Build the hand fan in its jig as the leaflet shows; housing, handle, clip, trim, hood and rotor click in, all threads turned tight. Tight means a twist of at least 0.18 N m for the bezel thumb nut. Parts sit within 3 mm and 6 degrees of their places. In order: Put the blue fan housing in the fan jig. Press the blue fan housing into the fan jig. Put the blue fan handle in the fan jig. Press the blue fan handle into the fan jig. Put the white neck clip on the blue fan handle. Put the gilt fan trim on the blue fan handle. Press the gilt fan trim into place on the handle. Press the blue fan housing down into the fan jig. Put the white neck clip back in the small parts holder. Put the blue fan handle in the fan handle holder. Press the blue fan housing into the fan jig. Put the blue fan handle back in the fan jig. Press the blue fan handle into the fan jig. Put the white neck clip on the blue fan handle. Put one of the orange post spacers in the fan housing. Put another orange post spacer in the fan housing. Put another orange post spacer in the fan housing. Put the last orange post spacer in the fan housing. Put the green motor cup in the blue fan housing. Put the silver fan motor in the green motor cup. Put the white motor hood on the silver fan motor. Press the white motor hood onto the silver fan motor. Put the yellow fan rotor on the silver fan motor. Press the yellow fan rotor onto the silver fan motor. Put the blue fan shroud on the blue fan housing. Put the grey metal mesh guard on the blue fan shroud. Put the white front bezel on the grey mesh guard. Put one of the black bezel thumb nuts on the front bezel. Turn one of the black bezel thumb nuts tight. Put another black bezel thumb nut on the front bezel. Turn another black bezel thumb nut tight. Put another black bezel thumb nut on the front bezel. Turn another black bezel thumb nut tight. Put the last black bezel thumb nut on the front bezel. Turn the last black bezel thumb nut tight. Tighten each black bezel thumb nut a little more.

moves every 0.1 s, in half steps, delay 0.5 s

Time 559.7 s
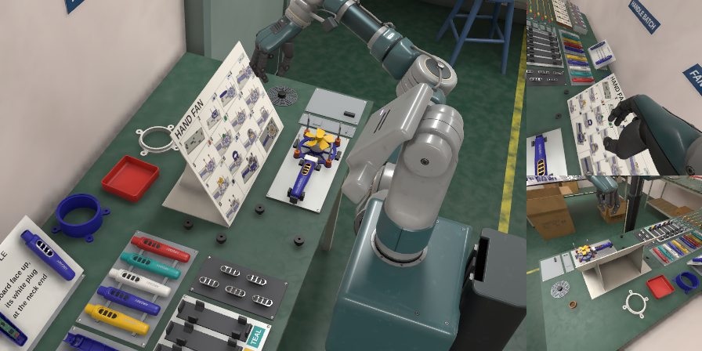C546 R517718545500600501407501464028t515525624i524568626m506568625r490540566l479539560e594690501

B549527546
B552528549
B553529550
B552529549
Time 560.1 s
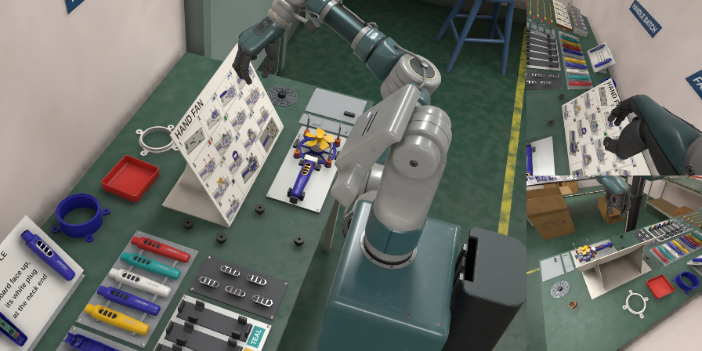C546 R503718542500600501408500460028t515525624i524568626m506568625r490540566l479539560e584690502

B549527546
B543523541
B536519534
B527514526
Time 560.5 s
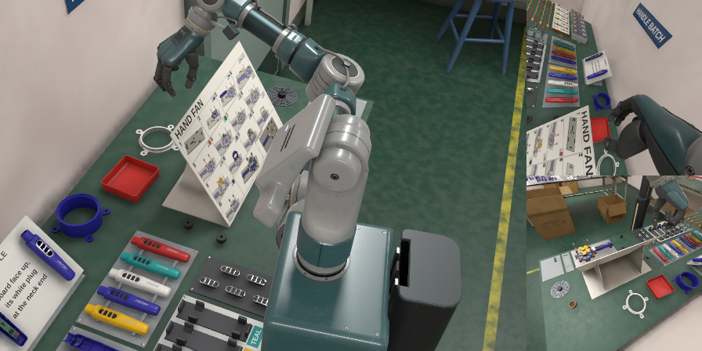C546 R457718529500600501414501448028t515525624i524568626m506568625r490540566l479539560e546690500

B517509516
hold
hold
hold
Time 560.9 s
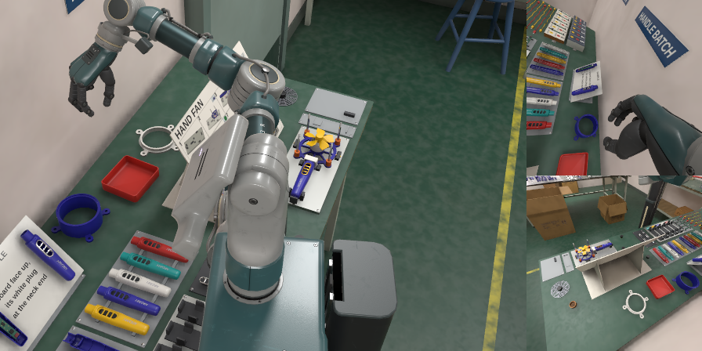C546 R416718510501600501422501438028t515525624i524568626m506568625r490540566l479539560e507691493

hold
hold
hold
hold
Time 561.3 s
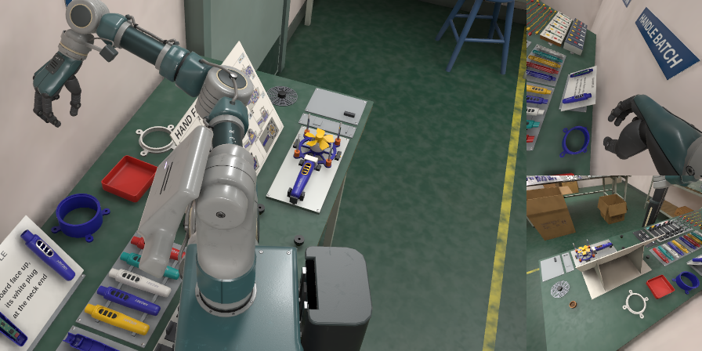C546 R404718503500600501424501434028t515525624i524568626m506568625r490540566l479539560e491691488

hold
R504502495t500501500i500498500
R497526488500496500500t500502500
R489556480500490500500t500506499i499496499m500498499r500500499l500500499
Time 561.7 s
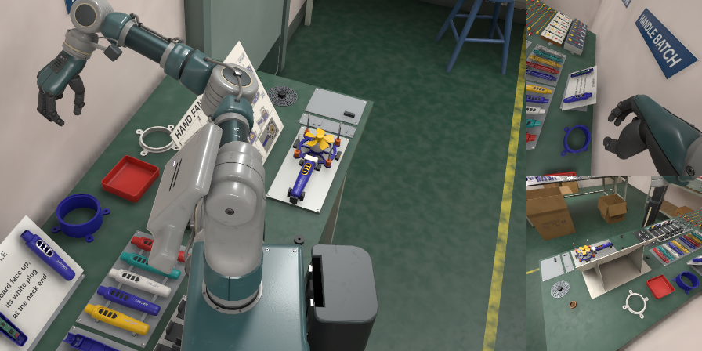C546 R405718504500600501424501435028t515525624i524568626m506568625r490540566l479539560e492690488

R481584473500484500500t500501500i500498500m500500501r500500501l500499500
R478598469500482500500t500504499i500497499m500498500r500500499l500500499
R479602467502482501500t500499500i500501500r500500501l500500501
R478600469501482503500i500501500m500498500
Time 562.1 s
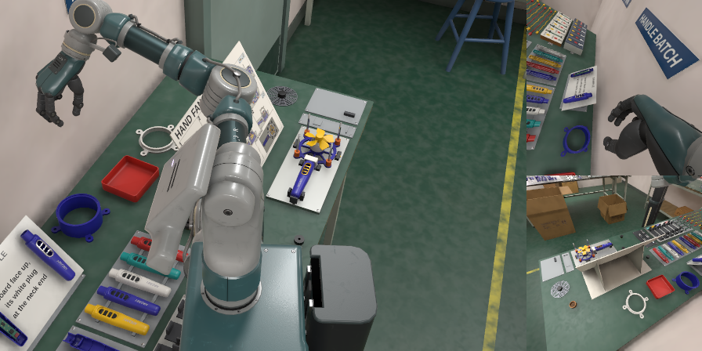C546 R404719503500600501424501434027t515526624i524567626m506568625r490540566l479539560e492691488

R476602468499482502500
R476604468499482502500
R478598469499484502500
R483584473499486502500
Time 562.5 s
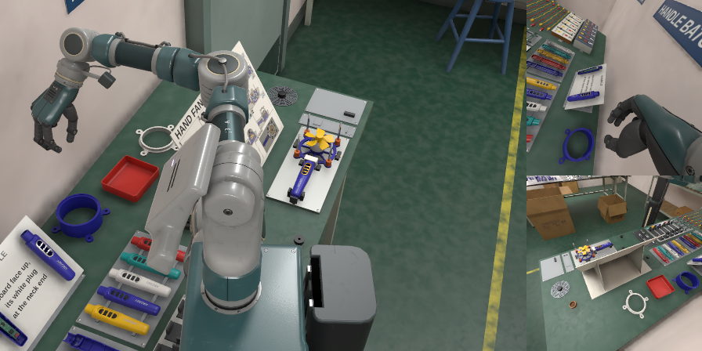C546 R400737498501600501432501426021t515530624i524564625m506567625r490540566l479539559e490683488

R491558481500490500500
R498532488502494501500
R502512494
hold
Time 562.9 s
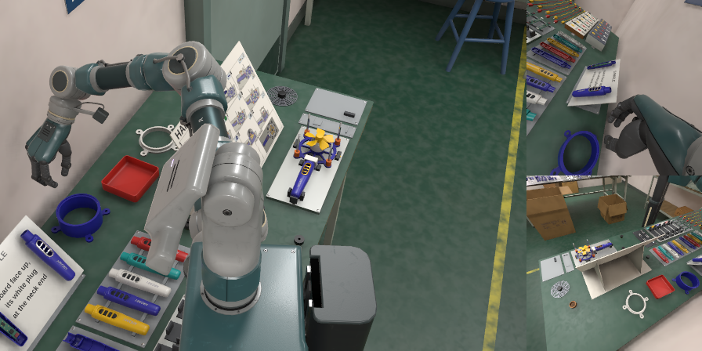C546 R394758492501600501443501418022t515528624i524565625m506565625r490540566l478539560e476676486

hold
hold
hold
hold
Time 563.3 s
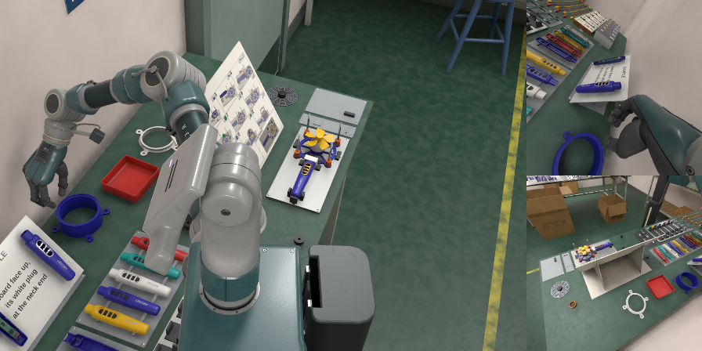C546 R392770489501600501448501415022t515528624i524565625m506565625r490540566l478539560e466680483

hold
hold
R503496499
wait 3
R502470496
R504440495
R516416483e544470510
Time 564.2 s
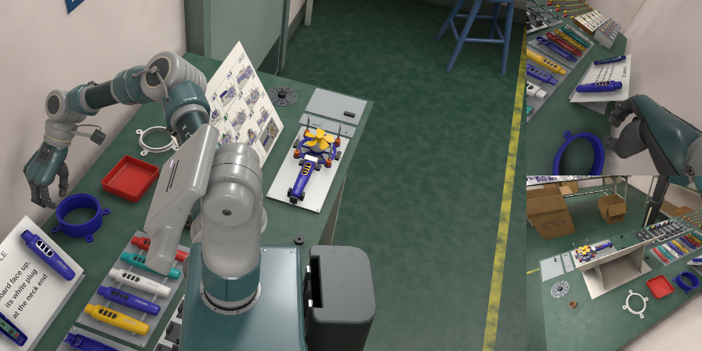C546 R392770489500600501448501415022t515528624i524565625m506565625r490540566l478539560e466680483

R534414466e573488518
R554436444498500499500e607540525
R570468427
R574488416e611658505
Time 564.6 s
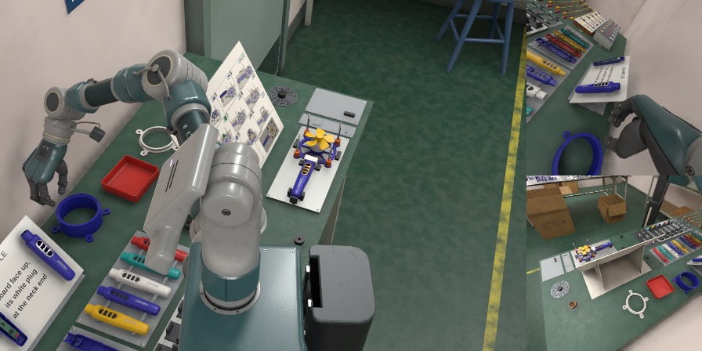C546 R392766489500600501448501415022t515528624i524565625m506565625r490540566l478539560e467679484

R573496414
R578500418
R578498418
R578498418500500500500
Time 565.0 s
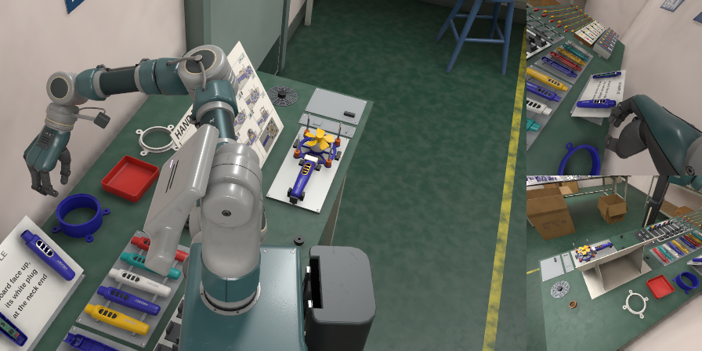C546 R400752481500600500448501415022t515528624i524565625m506565625r490540566l478539560e483679487

R577498420
R575500419
R572500422
R561500432e548524473
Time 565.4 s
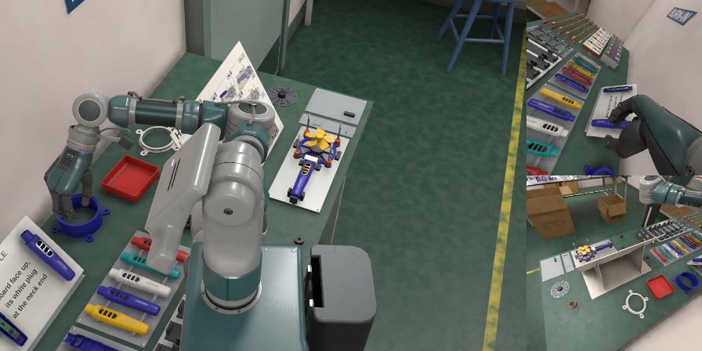C546 R415751464500600501448501415022t515528624i524565625m506565625r490540566l478539560e503709485

R546500448e539514480
R529500467
R517500479
R509500489
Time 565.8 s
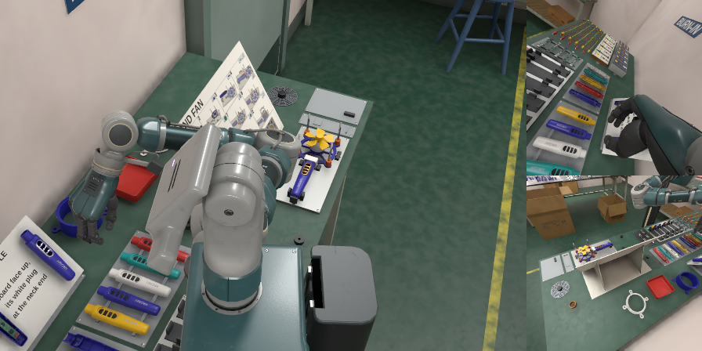C546 R430751448500600501448501415022t515528624i524565625m506565625r490540566l478539560e516722478

hold
hold
hold
hold
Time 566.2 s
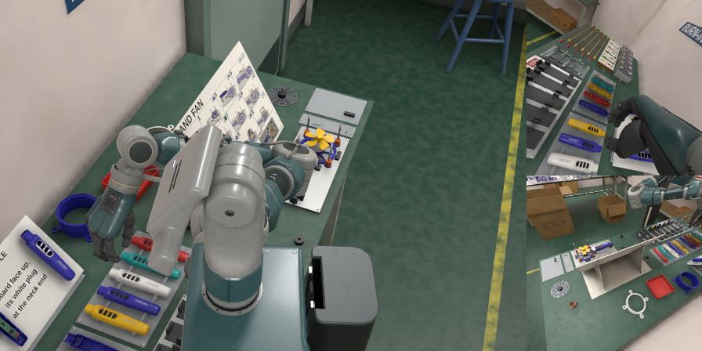C546 R439751438500600501448500415022t515528624i524565625m506565625r490540566l478539560e525726473

hold
R498500499
hold
hold
R499500497
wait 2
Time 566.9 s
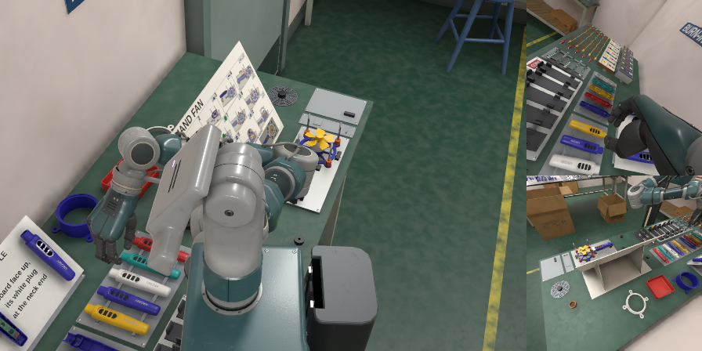C546 R439751437500600500448500415022t515528624i524565625m506565625r490540566l478539560e525726473

R499498497
R494494493
R488486488497502501500e485504505
R480480485e474508506
R475472483496504500500e464508509
R472464479496504498500e455502514
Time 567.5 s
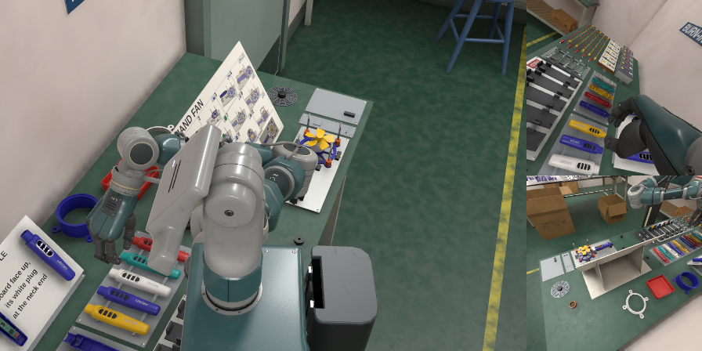C546 R439751438500600500448500415022t515528624i524565625m506565625r490540566l478539560e525726473

R469458476496506498500e448500515
R466452477498506499500e443494517
R466446477498508499500e440490518
R468440478500510500500e438484517
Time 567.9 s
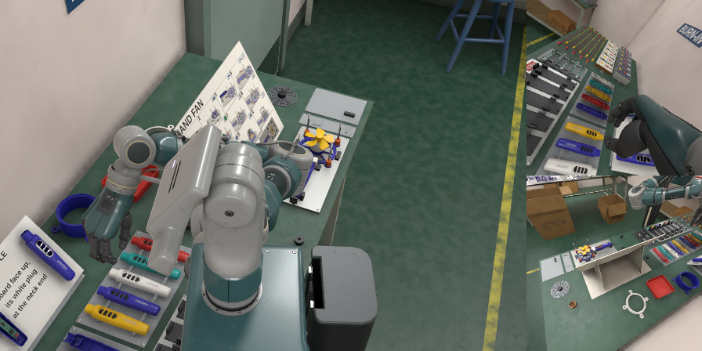C546 R437749436500600499447499415022t515528624i524565625m506565625r490540566l478539560e522727474

R472434479501512498500e438478517
R475430481501514498500e443470517
R479430483503516499500e448466515
R484430487503518499500e453462513
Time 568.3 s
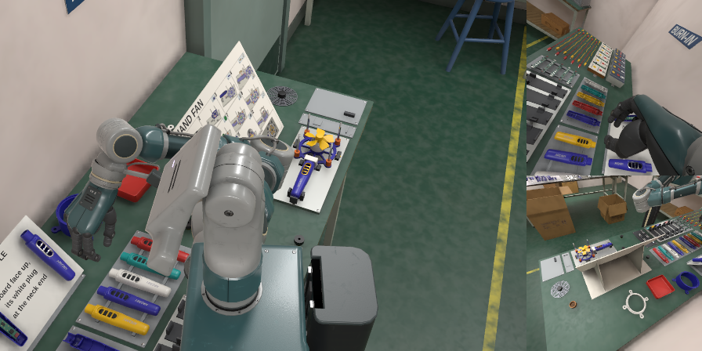C546 R430740432501600497444498417022t515528624i524565625m506565625r490540566l478539560e511726478

R488430488503520499500e460458513
R492432492502520501500e469456511
R495436496504522502500e476458510
R499440497502522501500e482460507
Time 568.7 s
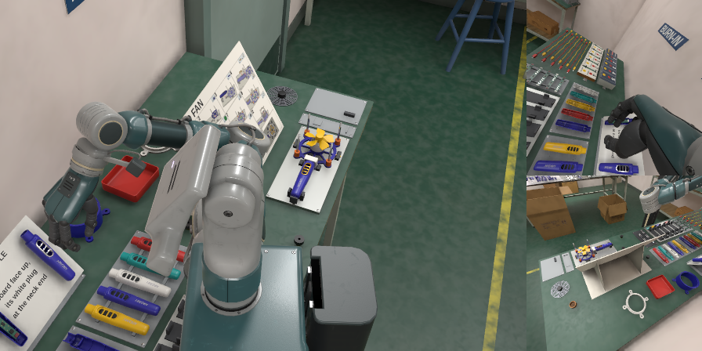C546 R424727428502600497437499422022t515528624i524565625m506565625r490540566l478539560e498720482

R503446499502522501500e487462505
R504452500501520503500e494468504
R504458500501518503500e495474502
R504466500499514502500e497480501
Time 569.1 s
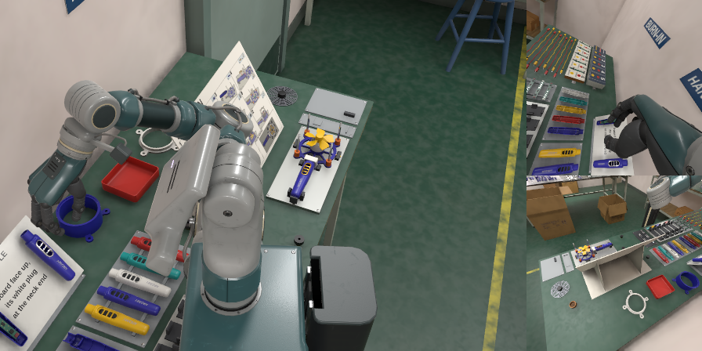C546 R421713426502600499427501432022t515528624i524565625m506565625r490540566l478539560e489710486

R504474500499512502500e499492502
R504484500500508500500e499500502
R503488499e496504500
Re494502498
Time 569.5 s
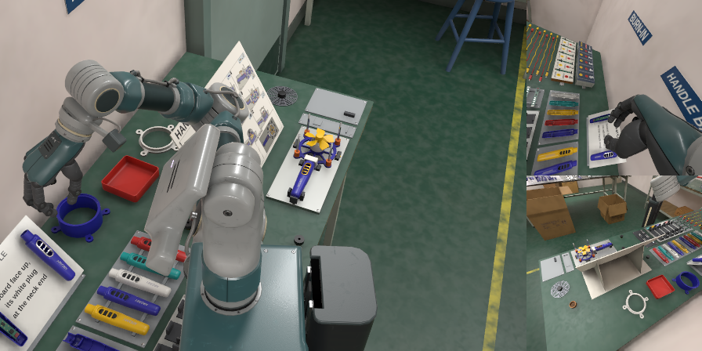C546 R421702427501600500417501444022t515528624i524565625m506565625r490540566l478539560e487700487

hold
hold
hold
hold
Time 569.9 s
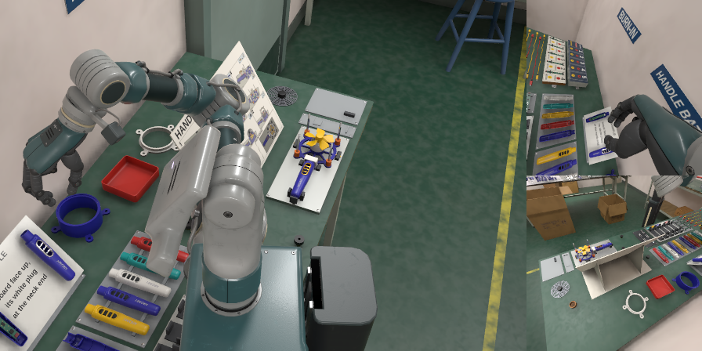C546 R421697428500600500413500452022t515528624i524565625m506565625r490540566l478539560e487696488

hold
R502498494
hold
hold
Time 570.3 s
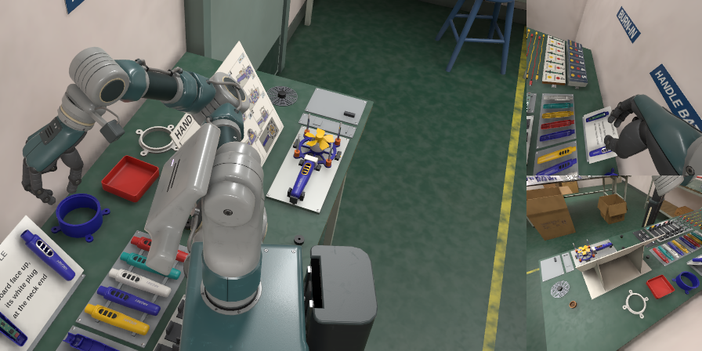C546 R421696428501600500412501452022t515528624i524565625m506565625r490540566l478539560e487695488

hold
R492520514500496500500
R482544533500492500500
R471566553500488500500
R468578565500484500500e508604471
R469584567500482500500e527580477
R471584568502484501500e529562477
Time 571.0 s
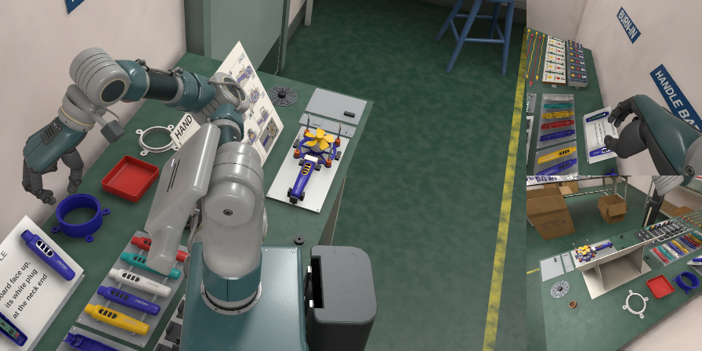C546 R421696428500600500413500451022t515528624i524565625m506565625r490540566l478539560e487695488

R469582569504484502500e522552479
R467584569502482501500
R465584568502482501500
R468582567502484501500
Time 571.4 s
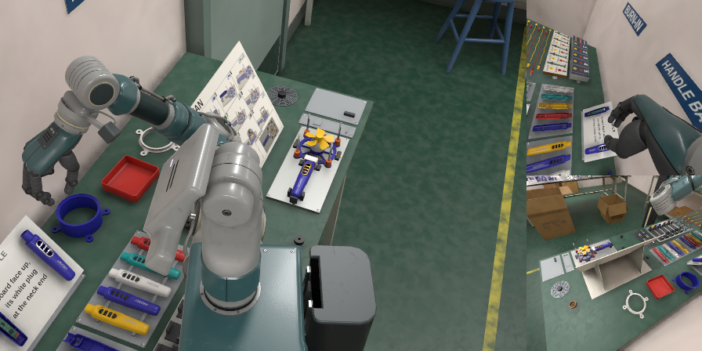C546 R415711440501600499418500443022t515528624i524565625m506565625r490540566l478539560e484717483

R468582567502484501500
R468582567501482503500
R467582569501482503500
R467580569502482501500
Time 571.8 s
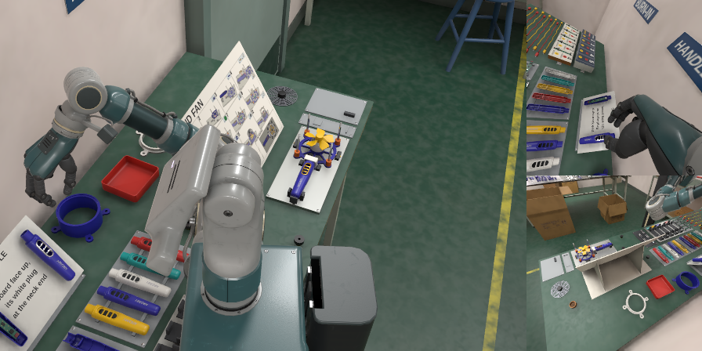C546 R409728455501600499425500433022t515528624i524565625m506565625r490540566l478539560e488728479

R468580567502484501500
R468578565502484501500
R475568555501486503500
R480550542501490503500
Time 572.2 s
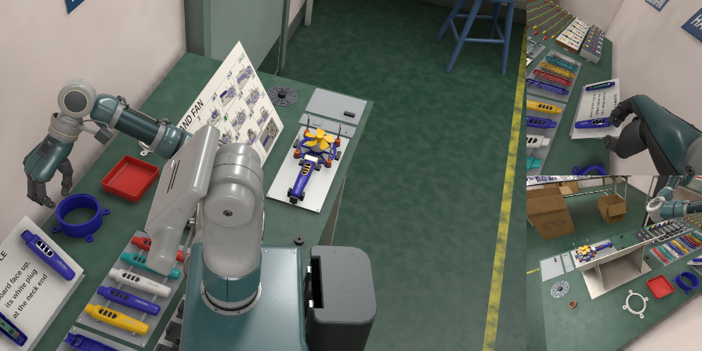C546 R402746469500600500434500425022t515528624i524565625m506565625r490540566l478539560e488731477

R489532526502494501500
R494518515502496501500
R498508506
R502502501502498501500
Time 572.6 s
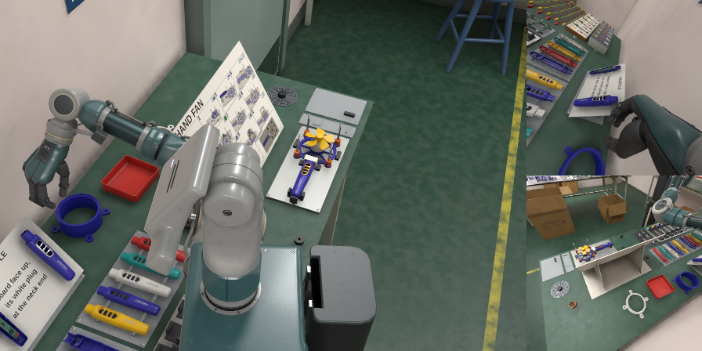C546 R395763484500600500443500418022t515528624i524565625m506565625r490540566l478539560e480731476

hold
hold
hold
R501496498
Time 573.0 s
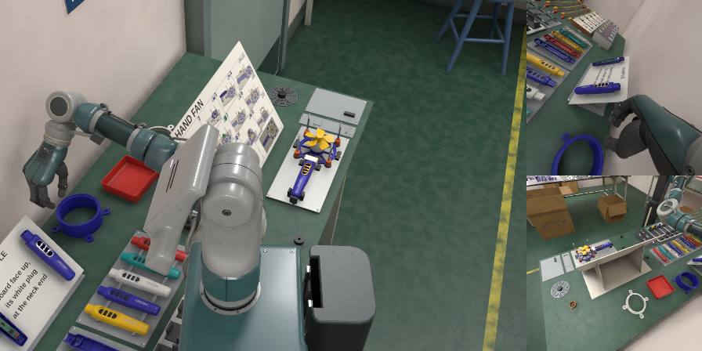C546 R392769489500600500447500415022t515528624i524565625m506565625r490540566l478539560e474730475

hold
R503512497
R507540499500502500500
R509566499
R507582499
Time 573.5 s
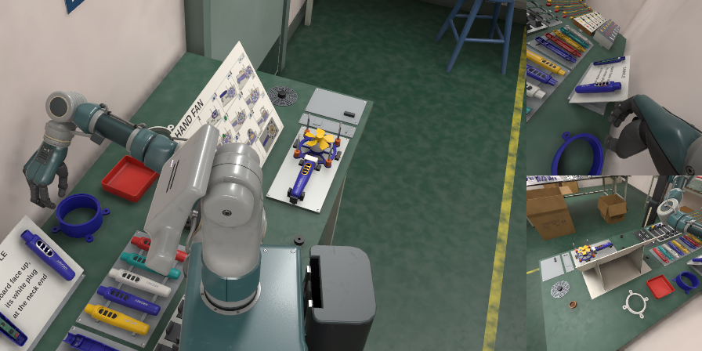C546 R392770490500600500448500415022t515528624i524565625m506565625r490540566l478539560e473730475

R503578497
R502562496
R501540498
R503526499
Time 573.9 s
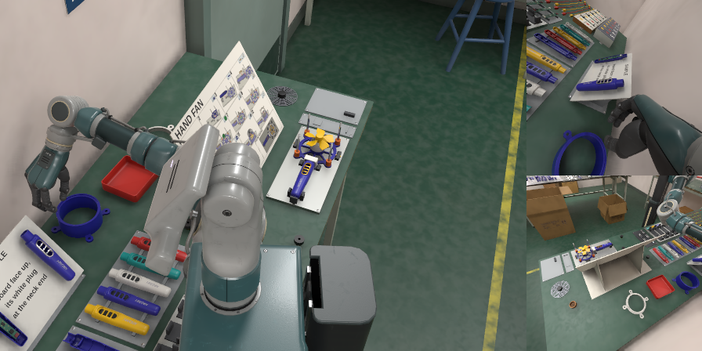C546 R393775490500600500447500415022t515528624i524565625m506565625r490540566l478539560e473731474

R503514499
hold
R502500496
hold
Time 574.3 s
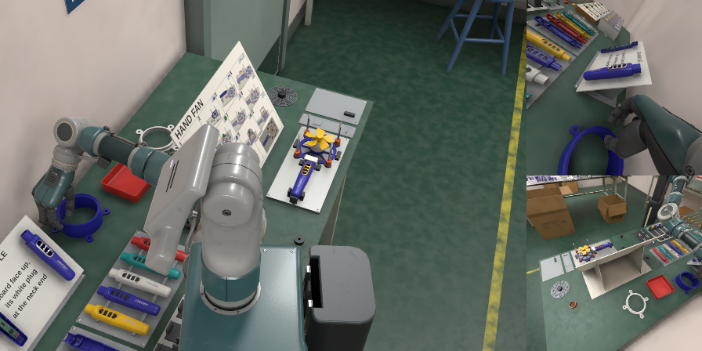C546 R393790490500600500447500415022t515528624i524565625m506565625r490540566l478539560e472736471

hold
hold
hold
hold
R504498500
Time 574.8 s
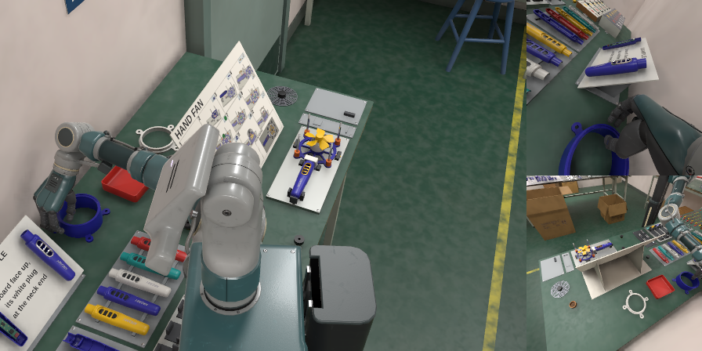C546 R393793490500600500447500415022t515528624i524565625m506565625r490540566l478539560e471737470

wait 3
Rt500503500i500496500m500495500
hold
Rt500503501i500495500m500495500
Rt500503501i500495500m500495500
Rt500504500i500495500m500495500
Rt500506500i500495500m500495500
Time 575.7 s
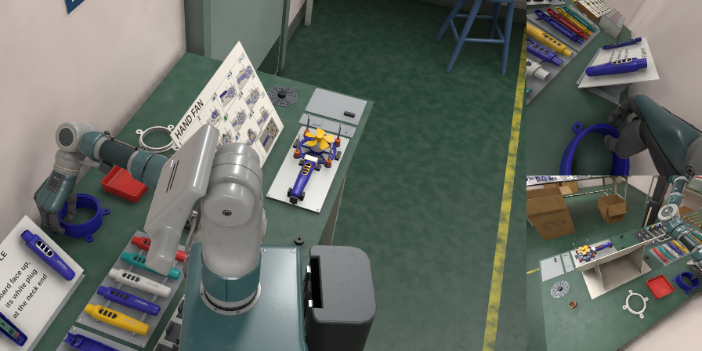C546 R393793490500600500447500415022t515528624i524565625m506565625r490540566l478539560e471737470

Rt500506500i500495500m500494500
Rt500505500i500495500m500499500
Rt500501499i500497500m500498499
Rt502520492i498491496m499490494r500500498l501500498
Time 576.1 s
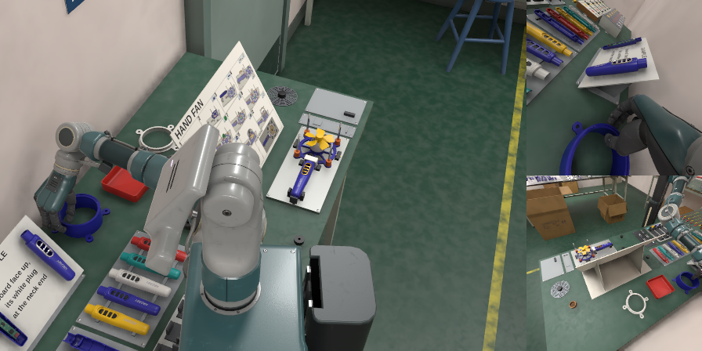C546 R393793490500600500447500415013t515532625i524560625m506559626r490540566l478539560e471737470

Rt505537480i495483491m498481489r500500497l501500497
Rt505539477i495482490m498481488r500500497
R502488496t505534482i498484492m498483490r500500497l501500497
R502470496i500482491r500500497
